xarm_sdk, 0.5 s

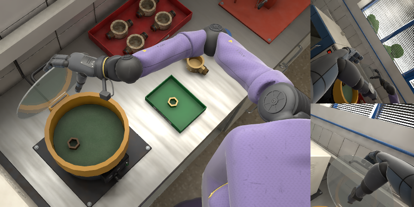R 588 -396 443, 60 5 -80, 74 -42 52, 83, tips 16 -11 104, 26 92 106, 7 92 106. L 413 51 496, -3 -98 17, -100 4 8, 83, tips 17 11 104, 26 -92 107, 7 -92 107. Camera 394 113 1408, -6 -41 -91, -100 1 6
right.set_servo_cartesian([587.6, -395.6, 442.9, 146.8, -16.8, 71.2])
right.set_gripper_position(850)
right.move_thumb(16.3, -10.9, 104.1)
right.move_index(26.3, 92.0, 106.4)
right.move_middle(7.2, 92.0, 106.4)
left.set_servo_cartesian([413.1, 50.7, 495.6, 24.1, -79.1, 63.8])
left.set_gripper_position(850)
left.move_thumb(16.7, 10.8, 104.2)
left.move_index(26.3, -91.7, 106.6)
left.move_middle(7.2, -91.7, 106.6)

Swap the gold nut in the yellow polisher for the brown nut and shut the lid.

right.set_servo_cartesian([525.8, -333.0, 398.0, 147.2, -17.1, 71.0])
right.move_thumb(16.4, -11.0, 104.5)
left.set_servo_cartesian([413.1, 50.8, 495.6, 23.8, -79.0, 64.2])
